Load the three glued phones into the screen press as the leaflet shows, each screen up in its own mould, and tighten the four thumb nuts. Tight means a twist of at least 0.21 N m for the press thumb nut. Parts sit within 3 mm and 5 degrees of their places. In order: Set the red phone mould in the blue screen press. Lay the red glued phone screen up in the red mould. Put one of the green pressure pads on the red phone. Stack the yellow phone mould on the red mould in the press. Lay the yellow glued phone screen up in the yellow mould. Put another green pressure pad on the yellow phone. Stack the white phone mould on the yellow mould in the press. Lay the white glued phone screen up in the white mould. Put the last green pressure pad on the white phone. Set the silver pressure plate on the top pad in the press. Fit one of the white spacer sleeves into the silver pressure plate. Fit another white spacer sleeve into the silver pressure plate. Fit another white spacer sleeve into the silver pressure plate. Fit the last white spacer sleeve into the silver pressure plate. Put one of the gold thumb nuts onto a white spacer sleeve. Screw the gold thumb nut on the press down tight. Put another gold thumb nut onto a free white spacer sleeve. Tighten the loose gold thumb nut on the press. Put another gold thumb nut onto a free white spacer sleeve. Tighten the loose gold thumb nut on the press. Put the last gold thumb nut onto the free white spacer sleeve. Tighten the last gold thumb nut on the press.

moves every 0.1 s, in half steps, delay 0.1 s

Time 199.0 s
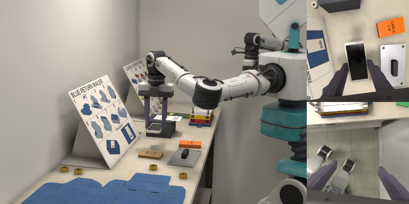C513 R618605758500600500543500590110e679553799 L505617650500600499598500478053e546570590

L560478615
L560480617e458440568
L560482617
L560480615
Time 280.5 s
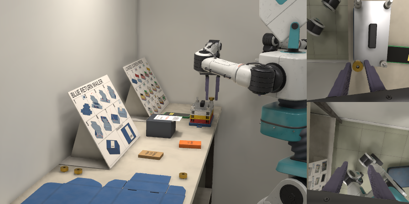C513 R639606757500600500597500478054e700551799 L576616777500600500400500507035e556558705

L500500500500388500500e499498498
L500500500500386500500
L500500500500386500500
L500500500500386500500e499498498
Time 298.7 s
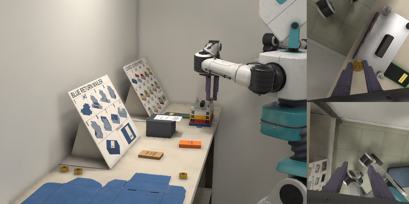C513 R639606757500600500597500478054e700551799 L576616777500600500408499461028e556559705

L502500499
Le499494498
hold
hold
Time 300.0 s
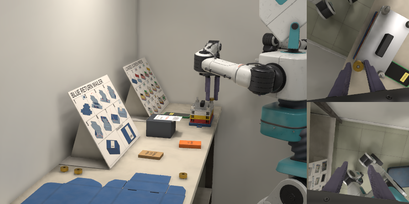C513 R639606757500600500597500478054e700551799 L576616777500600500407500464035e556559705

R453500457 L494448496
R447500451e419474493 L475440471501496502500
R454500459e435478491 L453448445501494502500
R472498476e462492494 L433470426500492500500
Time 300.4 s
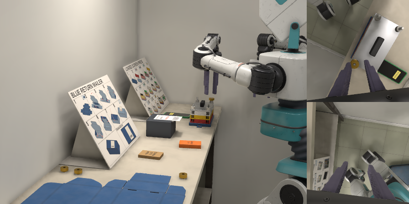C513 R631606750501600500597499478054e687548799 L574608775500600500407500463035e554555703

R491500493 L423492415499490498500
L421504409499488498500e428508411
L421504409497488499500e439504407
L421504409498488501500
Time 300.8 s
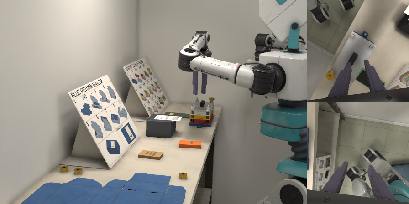C513 R628606747500600500597500477054e682547798 L556604755500600501411500455035e538554686

L421504409498488501500
L424504412497490499500
L430504421497490499500
L446504438498492501500
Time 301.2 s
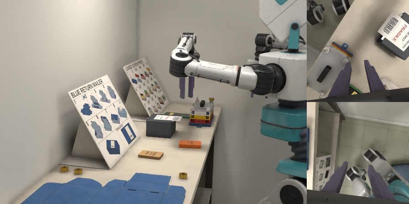C513 R628605747500600500597500477054e682547798 L539605735500600500415500448035e529557666

L464502458e492496458
L482500479500498500500e496494478
L494500496500498500500
hold
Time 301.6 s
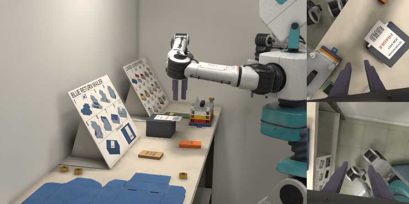C513 R628606747500600500597500477054e682547798 L532605728500600501417500445035e526557655

hold
hold
B500500505
B500500513
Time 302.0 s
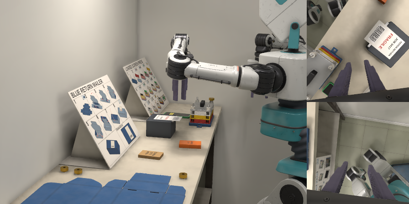C513 R628606747500600500597500478054e682547798 L532606728500600500417500445035e526557655

B500500522
L499500498 B500500531
B500500539
R499500498 L499500498 B500500547
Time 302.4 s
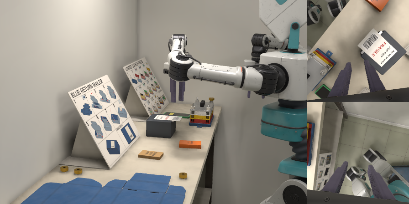C513 R624606745500600500599500484054e674547799 L529606720500600500420500440035e527557647

L500500498 B500500554
B500500561
R498500500 B500500567
B500500572
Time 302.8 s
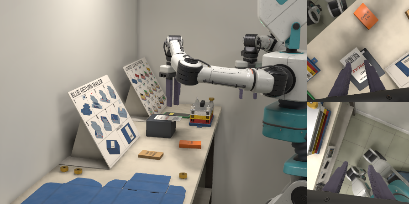C513 R613606739500600500600500500054e654547801 L523606699500600500431500428035e533557627

L500500498 B500500576
B500500578
B500500580
B500500581
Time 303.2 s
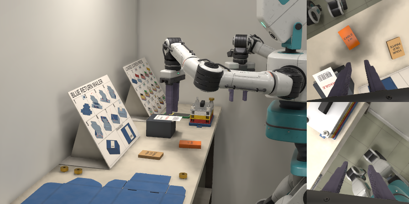C513 R597606725500600500597500525054e625547797 L521606664500600500452500412035e547557600

B500500581
B500500580
B500500578
B500500575
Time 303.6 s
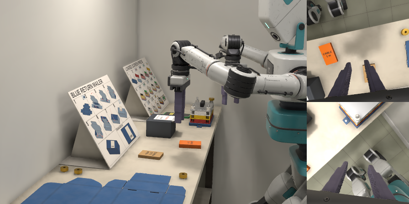C513 R587606710500600500588500548054e596547786 L528606632500600500474500403035e569558576

B500500570
B500500565
B500500559
B500500552
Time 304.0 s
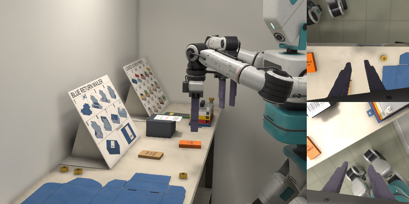C513 R581606695500600500576500565054e574547770 L540606606500600500495500400035e592558560

L499500502 B500500544
B500500536
R502500501 B500500528
B500500520
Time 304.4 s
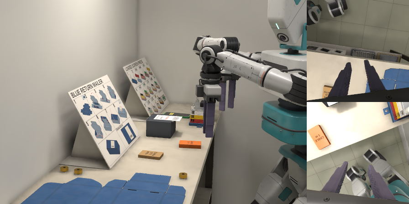C513 R579606685500600500567500574054e561547758 L549606592500600500508500400035e608558552

L499500501 B500500510
R499500501 B504500503
L500500503 B517500500
B533500499
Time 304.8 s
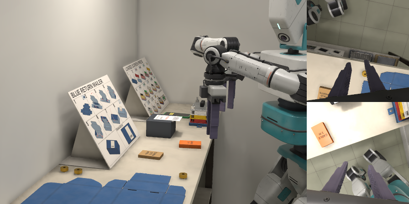C513 R578605683500600500565500576054e557547754 L550605589500600500511500401035e612557550

B545500499
B548500500
B542500501
B528500500
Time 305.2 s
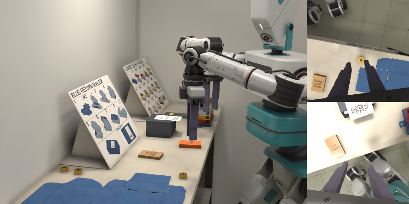C513 R559606678500600500565500576054e541547751 L532606585500600500510500401035e595557546

hold
hold
hold
hold
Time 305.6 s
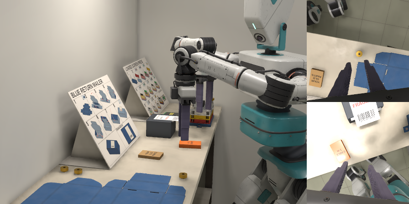C513 R555605677500600500565500576054e534547749 L527605584500600500510500401035e588557545

hold
hold
hold
E491500
E468500
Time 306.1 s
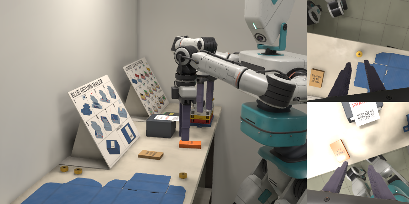C513 R555606677500600500565500576054e534547749 L527606584500600500510500401035e589557545

E436500
E403500
E377500
E364500
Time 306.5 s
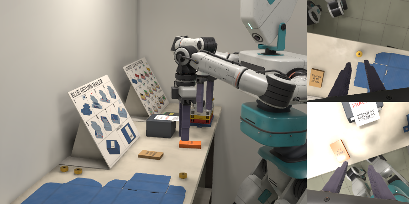C513 R555606677500600500565500576054e534547749 L527606584500600500510500401035e589557545

E365500
E379500
E406500
E442500
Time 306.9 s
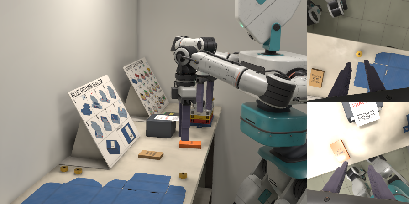C513 R555606677500600500565500576054e534547749 L527606584500600500510500401035e589557545

hold
hold
hold
hold
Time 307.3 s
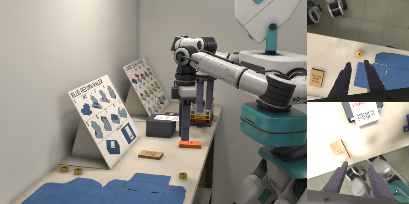C513 R555606677500600500565500576054e534547749 L527606584500600500510500401035e589557545

hold
hold
L500526498500480500504
L501554496500456500500
L502578493500438500500
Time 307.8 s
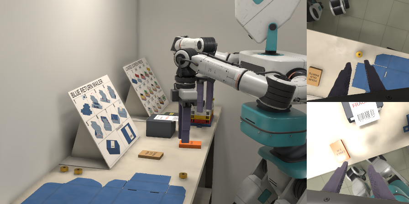C513 R555606677500600500565500576054e534547749 L527609584500600500521500402035e589558544

L500588494500430500500
L501576496500440500500
L501552498500456500500
L500524498500476500500
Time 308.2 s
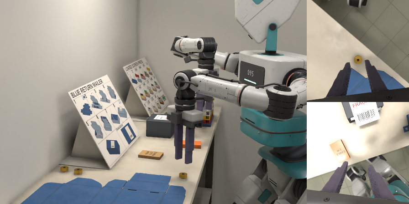C513 R555606677500600500565500576054e534547749 L528626582500600500562500421039e590566543

L500508500
hold
hold
L500510500
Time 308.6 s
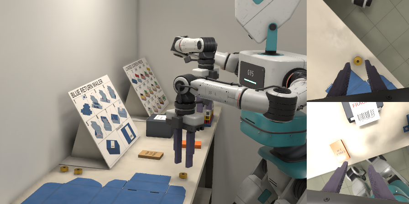C513 R555606677500600500565500576054e534547749 L528628582500600500567500426039e591567542

L500524500500502502500e503500497
L500538500e505506497
L500544500
L500538500
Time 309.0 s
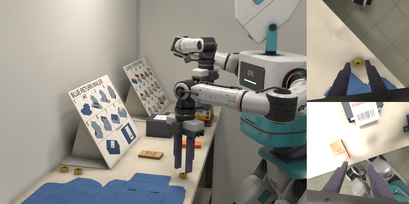C513 R555606677500600500565500576054e534547749 L528634582500600500566500425039e591568542

L500524498
L500512500
L500506500
hold
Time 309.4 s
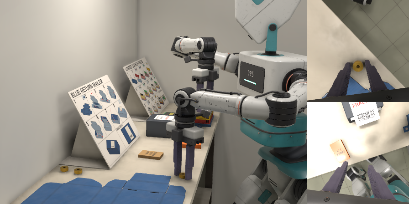C513 R555606677500600500565500576054e534547749 L528639582500600500566500425039e591571542

hold
L500500500500500500479
hold
hold
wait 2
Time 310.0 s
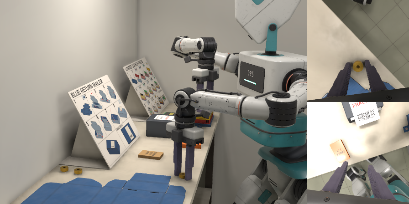C513 R555606677500600500565500576054e534547749 L528639582500600500566500425028e591571542

hold
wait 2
L497474505
L492448517
L477438549
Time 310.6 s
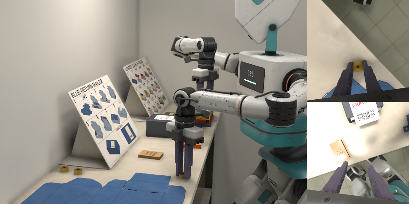C513 R555606677500600500565500576054e534547749 L527637583500600500566500425026e591570542

L462442580
L455448598
L452454605e428470574
L452456605
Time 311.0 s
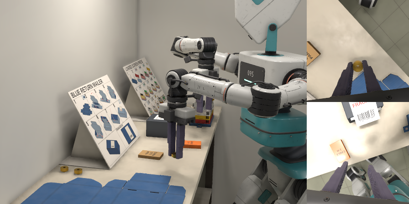C513 R555606677500600500565500576054e534547749 L520624598500600500566500425026e579565552

L452456603
L450458605
L450456605
L453456601
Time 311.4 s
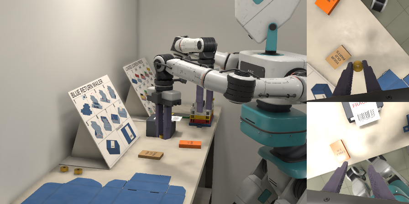C513 R555606677500600500565500576054e534547749 L511616618500600500566500425026e565559571

L458462593
L467470572
L477480547
L487490522
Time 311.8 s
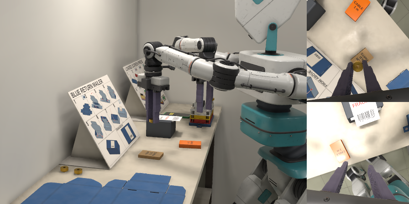C513 R555606677500600500565500576054e534547749 L501607640500600500566500425026e559555594

hold
hold
hold
L500500500 B500500498
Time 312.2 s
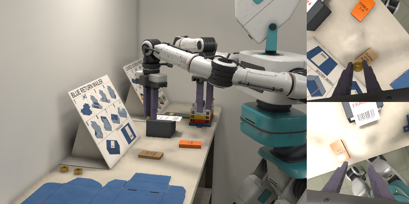C513 R555606677500600500565500576054e534547749 L500606643500600500566500425026e558554598

B500500492
B500500484
B500500475
L501500502 B500500467
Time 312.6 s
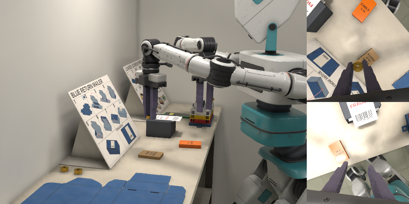C513 R555606679500600500567500574054e536547751 L499606646500600500565501424026e557554600

R501500502 B500500459
B500500451
B500500444
B500500438
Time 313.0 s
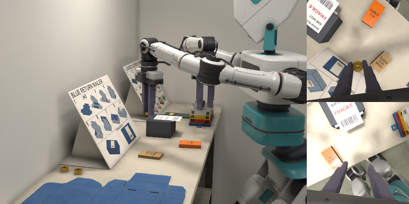C513 R557606688500600500575500566054e547547762 L498606663500600500555500416026e549554610

L499500503 B500500433
Le500494504 B500500428
B500500425
B500500422
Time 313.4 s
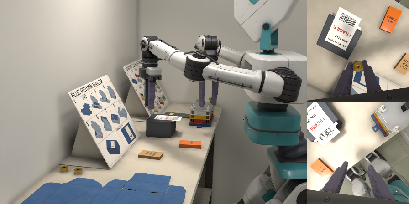C513 R563606703500600500587500549054e568547777 L499606690500600500537500407026e539553628

B500500419
B500500418
R501500501 B500500418
B500500419
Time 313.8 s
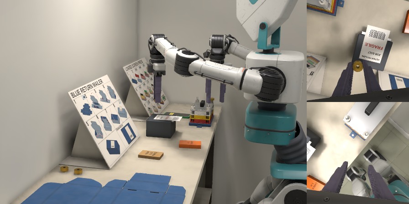C513 R573606719500600500596500527054e596547790 L508606722500600500513500401026e532553652

B500500420
B500500423
B500500426
B500500431
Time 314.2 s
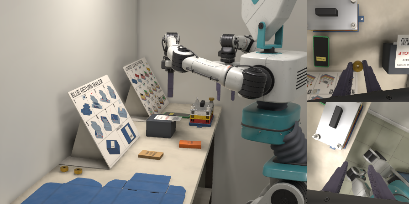C513 R587606732500600500600500503054e626547795 L525606750500600500489500401026e531553676

B500500436
B500500442
R498500499 B500500448
B500500455
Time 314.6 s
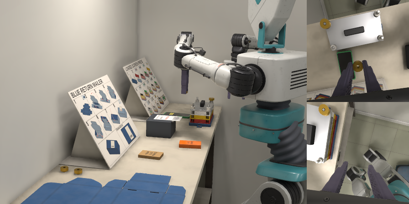C513 R599606738500600500599500485054e652547793 L541606767500600500472500404026e535553696

L499498498 B500500462
B500500471
B500500479
L498500500 B500500488
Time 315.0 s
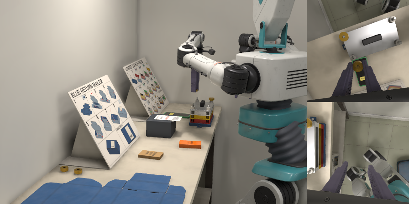C513 R609606742500600500596500472054e666547790 L556605779500600500459500409026e538553707

R498500500
hold
hold
hold
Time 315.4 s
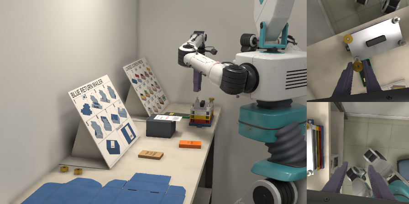C513 R610606743500600500595500470054e668547789 L558605780500600500457500410026e539553709

L500500500500476500500
L500500500500448500500
L500502500500422500500
L502502500500404500500
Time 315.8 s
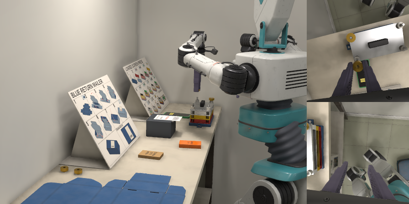C513 R610606743500600500595500470054e668547789 L557606780500600501474501403026e539553709

L502502500500394500500e502496500
L502502500500392500500
L500500500500392500500
L500502500500392498500
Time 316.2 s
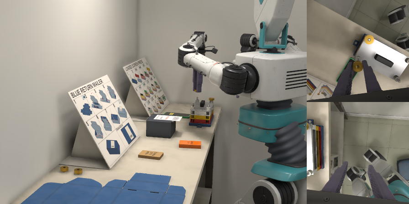C513 R610606743500600500595500470054e668547789 L558606780499600501548501412026e539553709

L500502500500392498500e500498502
L500502500500392500500
L502502500500392500500
L502502500500392498500e500496500
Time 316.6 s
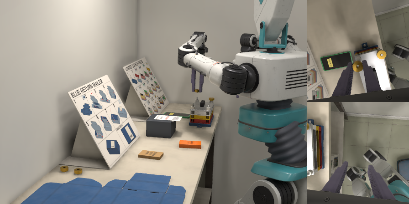C513 R610606743500600500595500470054e668547789 L558606780500600501597500474026e539553709

L500502500500392498500
L500500500500392500500
L502502500500392500500
L502502500500392498500e500496502
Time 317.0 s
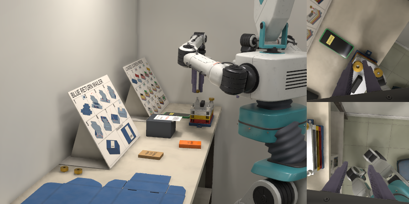C513 R610606743500600500595500470054e668547789 L558607780500600501585500552026e539553709

L500502500500392498500
L500500500500392500500
L502502500500392500500e502496500
L502502500500392500500
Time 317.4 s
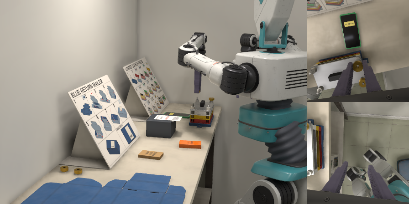C513 R610606743500600500595500470054e668547789 L558607781500600500531500595026e539553709

L500502500500394498500
L500502500500402498500
L500502500500422500500e500494500
L502500500500446500500
